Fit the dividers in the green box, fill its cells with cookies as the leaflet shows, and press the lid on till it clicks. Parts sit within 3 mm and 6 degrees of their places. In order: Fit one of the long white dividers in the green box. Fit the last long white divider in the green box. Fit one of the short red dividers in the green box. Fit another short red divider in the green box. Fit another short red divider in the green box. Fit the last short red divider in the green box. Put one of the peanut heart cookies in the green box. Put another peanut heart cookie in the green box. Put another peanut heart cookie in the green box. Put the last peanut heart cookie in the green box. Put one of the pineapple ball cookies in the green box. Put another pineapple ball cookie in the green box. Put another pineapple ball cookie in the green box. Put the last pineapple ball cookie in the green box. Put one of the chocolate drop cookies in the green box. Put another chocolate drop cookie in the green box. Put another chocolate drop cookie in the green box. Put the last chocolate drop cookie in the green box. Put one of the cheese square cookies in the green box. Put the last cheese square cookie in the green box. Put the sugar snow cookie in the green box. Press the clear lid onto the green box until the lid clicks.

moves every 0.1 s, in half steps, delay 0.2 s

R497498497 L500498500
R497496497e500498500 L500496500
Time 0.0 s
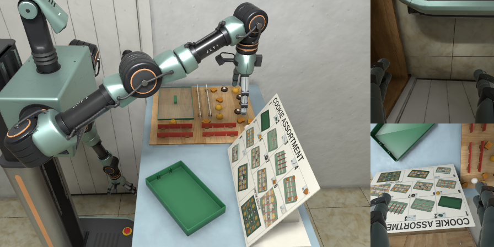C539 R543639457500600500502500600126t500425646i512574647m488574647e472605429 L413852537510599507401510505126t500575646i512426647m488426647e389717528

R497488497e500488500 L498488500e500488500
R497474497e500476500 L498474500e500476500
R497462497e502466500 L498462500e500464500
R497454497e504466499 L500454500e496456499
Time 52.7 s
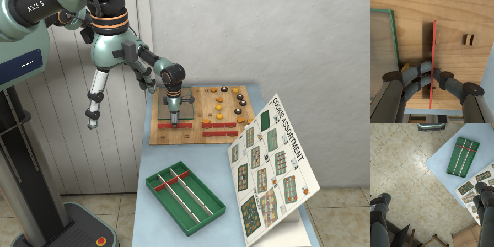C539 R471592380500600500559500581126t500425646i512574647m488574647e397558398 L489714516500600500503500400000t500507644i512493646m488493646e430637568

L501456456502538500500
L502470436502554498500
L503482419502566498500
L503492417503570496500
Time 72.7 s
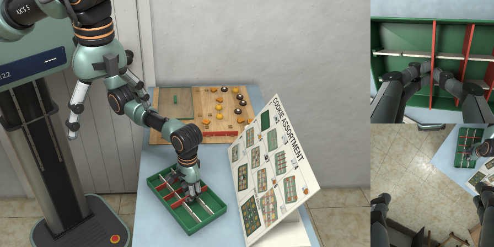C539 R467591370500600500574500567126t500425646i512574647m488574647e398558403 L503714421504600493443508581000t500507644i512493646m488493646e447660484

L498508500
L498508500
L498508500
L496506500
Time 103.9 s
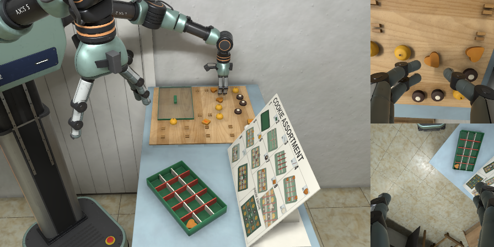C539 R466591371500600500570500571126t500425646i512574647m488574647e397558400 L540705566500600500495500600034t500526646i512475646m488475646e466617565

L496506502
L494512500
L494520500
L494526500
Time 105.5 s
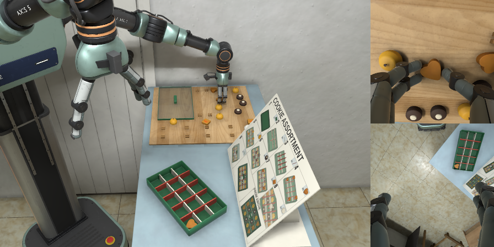C539 R467591371500600500570500571126t500425646i512574647m488574647e397559400 L541717567500600500494500600027t500522645i512477646m488478646e467628557

Lm500501500
Lt500496499i500502500
hold
Lm500501499
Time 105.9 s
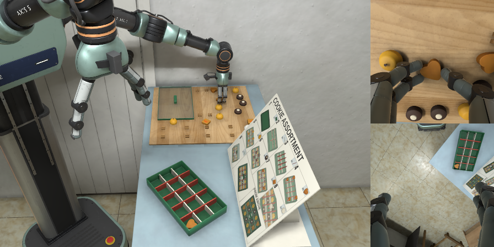C539 R467591371500600500570500571126t500425646i512574647m488574647e397559400 L541717567500600500494500600026t500522645i512477646m488480646e467628557

Lt500497499i500504499m500503499
hold
hold
L496474498
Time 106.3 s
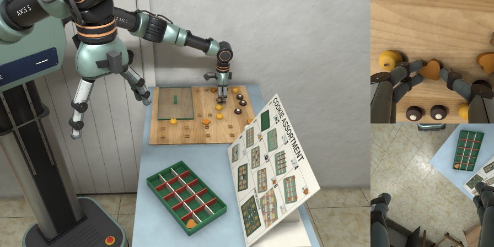C539 R467591371500600500570500571126t500425646i512574647m488574647e397559400 L541717567500600500494500600025t500520645i512477647m488479646e467628557

L494452494500496500500
L488442476500484500500
L479450452500468500500
L471464421500452500500
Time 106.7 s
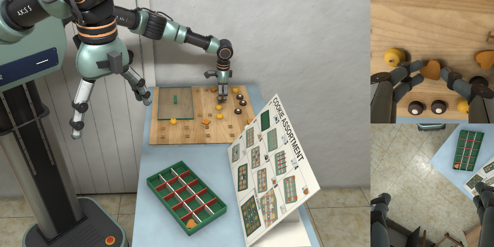C539 R467591371500600500570500571126t500425646i512574647m488574647e397559400 L541710565500600500490500599025t500520645i512478647m488480646e466622563

L466478403498440500500
L460488393498432500500
L456494389498430500500
L452496391498428500500
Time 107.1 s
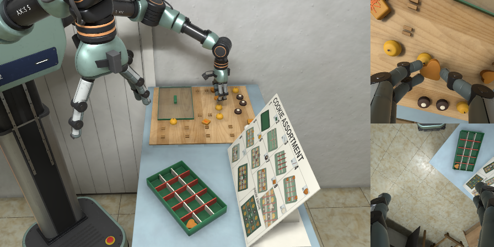C539 R467591371500600500570500571126t500425646i512574647m488574647e397559400 L535706549500600500458500591025t500520645i512478647m488480646e466612568

L450496393498428500500
L446496395500428500500
L446496397500430500500
L442496397498428500500
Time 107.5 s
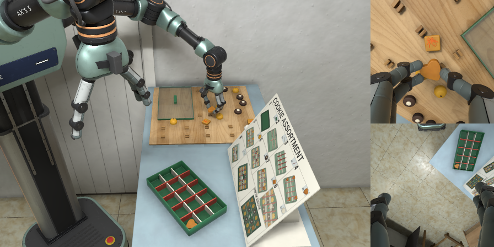C539 R467591371500600500570500571126t500425646i512574647m488574647e397559400 L526706527500600500420500560025t500520645i512478647m488480646e464618567

L442498399498428500500
L440498399500428500500
L438498397500428500500
L438496397500428500500
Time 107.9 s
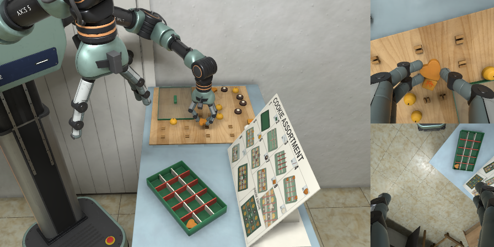C539 R467591371500600500570500571126t500425646i512574647m488574647e397559400 L513706503500600500400500507025t500520645i512478647m488480646e459635561

L436498397500428500500
L438498399500428500500
L440498399500430500500
L440496399500430500500
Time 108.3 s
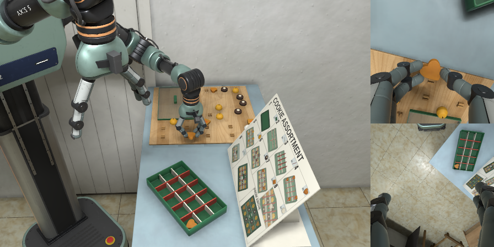C539 R467591371500600500570500571126t500425646i512574647m488574647e397559400 L501706482500600500410500457025t500520645i512478647m488480646e450655543

L438498397500428500500
L438498397500428500500
L438498399500430500500
L440500401500432500500
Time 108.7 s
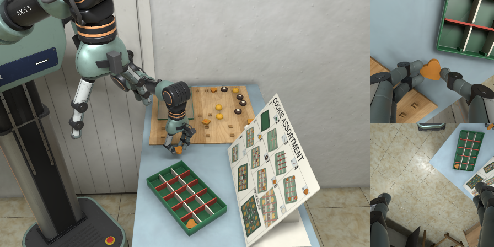C539 R467591371500600500570500571126t500425646i512574647m488574647e397559400 L490705464500600500437500423025t500520645i512478647m488480646e436667518

L442504405500434500500
L453510423500446500500
L465514445500462498500
L483510472500480498500
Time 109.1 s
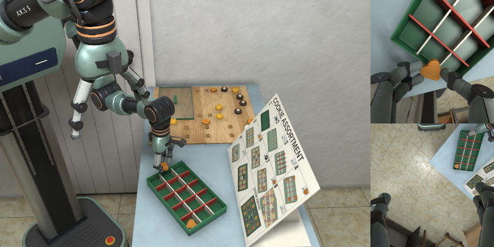C539 R467591371500600500570500571126t500425646i512574647m488574647e397559400 L477707442499600500484500401025t500520645i512478647m488480646e422669496

hold
hold
L498498502
hold
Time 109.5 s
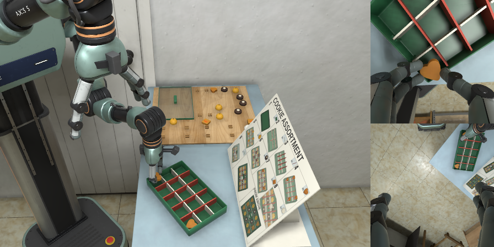C539 R467591371500600500570500571126t500425646i512574647m488574647e397559400 L475708438500600500493500400025t500520645i512478647m488480646e419668492

L496504502500500500500
L498510504
L498512504
L498508502t500498499i500503499m500501500
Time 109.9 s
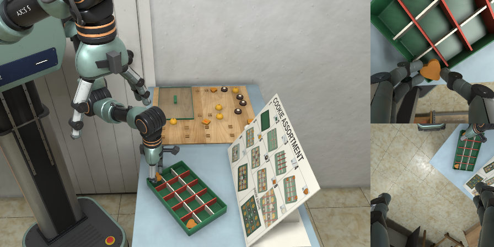C539 R467591371500600500570500571126t500425646i512574647m488574647e397559400 L475709439500600500493500400025t500520645i512478647m488480646e419669492

L498504500t500499500i500501500
Lt500501500i500499500m500499500
Lt500502500i500498500m500498500
Lt500503500i500496500m500496500
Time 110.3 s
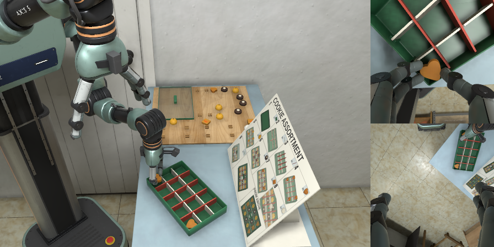C539 R467591371500600500570500571126t500425646i512574647m488574647e397559400 L475711439500600500493500400025t500521645i512477647m488480646e419669493

L498498502t500504500i500495500m500495500
Lt500507500m500494500
hold
hold
